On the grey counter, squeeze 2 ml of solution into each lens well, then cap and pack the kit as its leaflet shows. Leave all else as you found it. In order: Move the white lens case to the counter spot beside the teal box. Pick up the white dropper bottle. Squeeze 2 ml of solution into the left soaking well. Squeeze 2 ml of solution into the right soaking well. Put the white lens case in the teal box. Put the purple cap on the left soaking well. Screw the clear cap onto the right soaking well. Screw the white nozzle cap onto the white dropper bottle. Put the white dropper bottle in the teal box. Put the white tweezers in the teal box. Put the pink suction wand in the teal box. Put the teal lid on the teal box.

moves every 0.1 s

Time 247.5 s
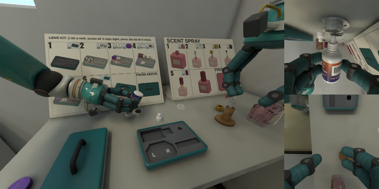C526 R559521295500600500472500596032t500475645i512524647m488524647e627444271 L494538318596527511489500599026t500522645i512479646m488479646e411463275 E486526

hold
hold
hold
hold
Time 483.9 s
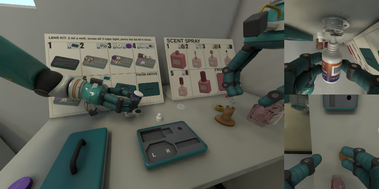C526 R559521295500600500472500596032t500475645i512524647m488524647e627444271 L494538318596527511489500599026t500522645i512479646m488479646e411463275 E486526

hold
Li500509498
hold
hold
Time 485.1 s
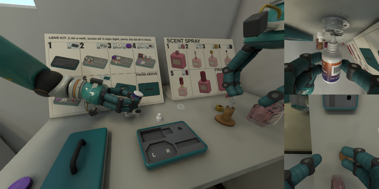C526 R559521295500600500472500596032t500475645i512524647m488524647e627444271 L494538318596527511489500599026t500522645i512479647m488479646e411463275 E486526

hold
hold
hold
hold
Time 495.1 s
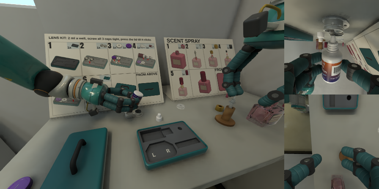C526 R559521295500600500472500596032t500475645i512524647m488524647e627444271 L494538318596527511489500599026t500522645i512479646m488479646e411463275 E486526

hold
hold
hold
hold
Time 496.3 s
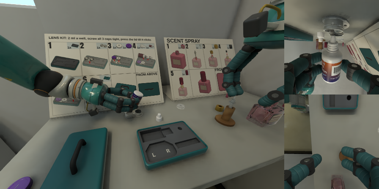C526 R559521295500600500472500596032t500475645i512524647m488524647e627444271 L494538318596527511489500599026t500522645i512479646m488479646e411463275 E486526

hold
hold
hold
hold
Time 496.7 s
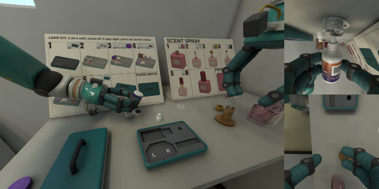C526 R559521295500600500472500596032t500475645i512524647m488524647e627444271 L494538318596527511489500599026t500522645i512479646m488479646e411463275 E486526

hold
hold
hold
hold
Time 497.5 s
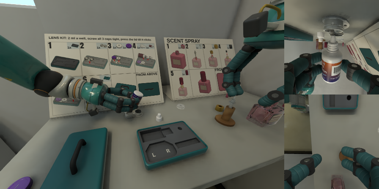C526 R559521295500600500472500596032t500475645i512524647m488524647e627444271 L494538318596527511489500599026t500522645i512479646m488479646e411463275 E486526

hold
hold
hold
hold
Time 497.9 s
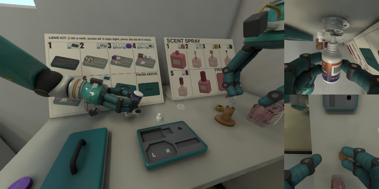C526 R559521295500600500472500596032t500475645i512524647m488524647e627444271 L494538318596527511489500599026t500522645i512479646m488479646e411463275 E486526

hold
hold
hold
hold
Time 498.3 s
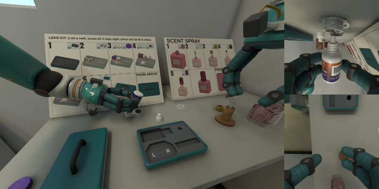C526 R559521295500600500472500596032t500475645i512524647m488524647e627444271 L494538318596527511489500599026t500522645i512479646m488479646e411463275 E486526

hold
hold
hold
hold
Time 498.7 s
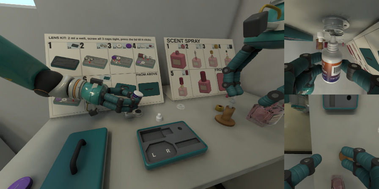C526 R559521295500600500472500596032t500475645i512524647m488524647e627444271 L494538318596527511489500599026t500522645i512479646m488479646e411463275 E486526

hold
hold
hold
hold
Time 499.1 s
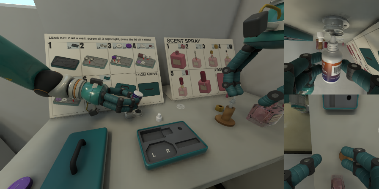C526 R559521295500600500472500596032t500475645i512524647m488524647e627444271 L494538318596527511489500599026t500522645i512479646m488479646e411463275 E486526

hold
hold
hold
hold
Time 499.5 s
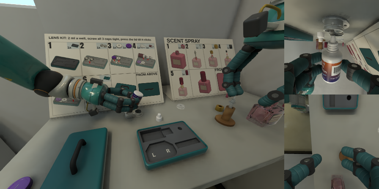C526 R559521295500600500472500596032t500475645i512524647m488524647e627444271 L494538318596527511489500599026t500522645i512479646m488479646e411463275 E486526

hold
hold
hold
hold
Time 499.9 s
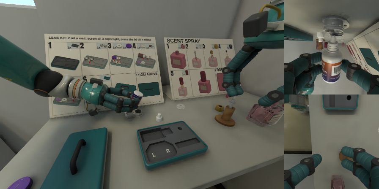C526 R559521295500600500472500596032t500475645i512524647m488524647e627444271 L494538318596527511489500599026t500522645i512479646m488479646e411463275 E486526

hold
hold
hold
hold
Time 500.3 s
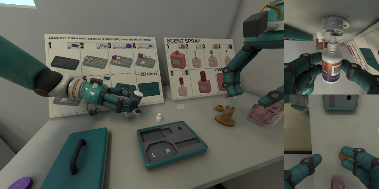C526 R559521295500600500472500596032t500475645i512524647m488524647e627444271 L494538318596527511489500599026t500522645i512479646m488479646e411463275 E486526

hold
hold
hold
hold
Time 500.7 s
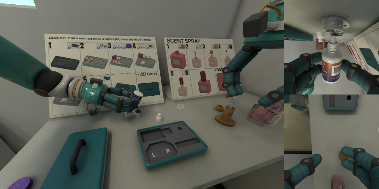C526 R559521295500600500472500596032t500475645i512524647m488524647e627444271 L494538318596527511489500599026t500522645i512479646m488479646e411463275 E486526

hold
hold
hold
hold
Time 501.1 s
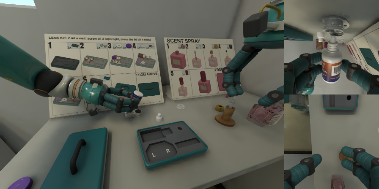C526 R559521295500600500472500596032t500475645i512524647m488524647e627444271 L494538318596527511489500599026t500522645i512479646m488479646e411463275 E486526

hold
hold
hold
hold
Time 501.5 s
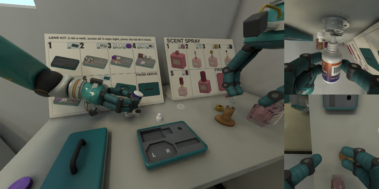C526 R559521295500600500472500596032t500475645i512524647m488524647e627444271 L494538318596527511489500599026t500522645i512479646m488479646e411463275 E486526

hold
hold
hold
hold
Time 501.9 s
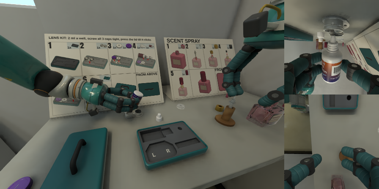C526 R559521295500600500472500596032t500475645i512524647m488524647e627444271 L494538318596527511489500599026t500522645i512479646m488479646e411463275 E486526

hold
hold
hold
hold
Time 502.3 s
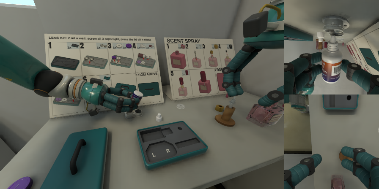C526 R559521295500600500472500596032t500475645i512524647m488524647e627444271 L494538318596527511489500599026t500522645i512479646m488479646e411463275 E486526

hold
hold
hold
hold
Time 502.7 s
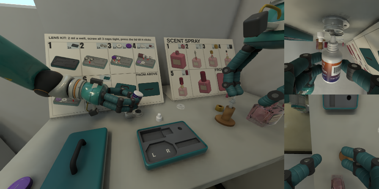C526 R559521295500600500472500596032t500475645i512524647m488524647e627444271 L494538318596527511489500599026t500522645i512479646m488479646e411463275 E486526

hold
hold
Li500510497
hold
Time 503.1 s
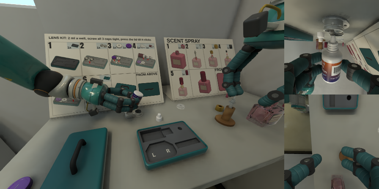C526 R559521295500600500472500596032t500475645i512524647m488524647e627444271 L494538318596527511489500599026t500522645i512479646m488479646e411463275 E486526

hold
hold
hold
hold
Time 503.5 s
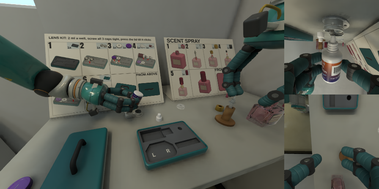C526 R559521295500600500472500596032t500475645i512524647m488524647e627444271 L494538318596527511489500599026t500522645i512479646m488479646e411463275 E486526

hold
hold
hold
hold
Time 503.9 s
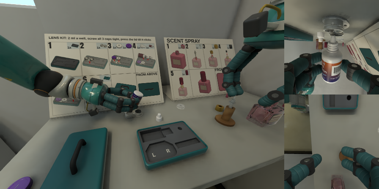C526 R559521295500600500472500596032t500475645i512524647m488524647e627444271 L494538318596527511489500599026t500522645i512479646m488479646e411463275 E486526

hold
hold
hold
hold
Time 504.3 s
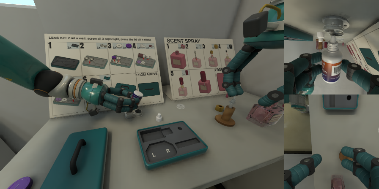C526 R559521295500600500472500596032t500475645i512524647m488524647e627444271 L494538318596527511489500599026t500522645i512479646m488479646e411463275 E486526

hold
hold
hold
hold
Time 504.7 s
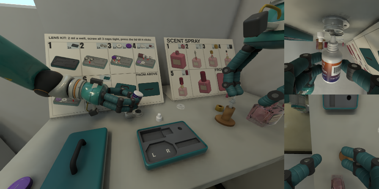C526 R559521295500600500472500596032t500475645i512524647m488524647e627444271 L494538318596527511489500599026t500522645i512479646m488479646e411463275 E486526

hold
hold
hold
hold
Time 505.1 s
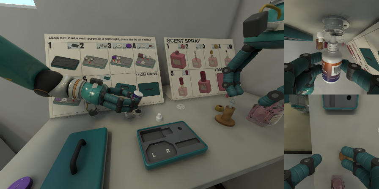C526 R559521295500600500472500596032t500475645i512524647m488524647e627444271 L494538318596527511489500599026t500522645i512479646m488479646e411463275 E486526

hold
hold
hold
hold
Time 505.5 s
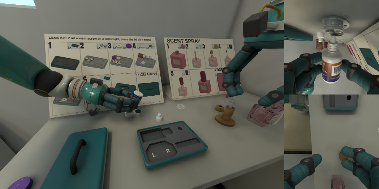C526 R559521295500600500472500596032t500475645i512524647m488524647e627444271 L494538318596527511489500599026t500522645i512479646m488479646e411463275 E486526

hold
hold
hold
hold
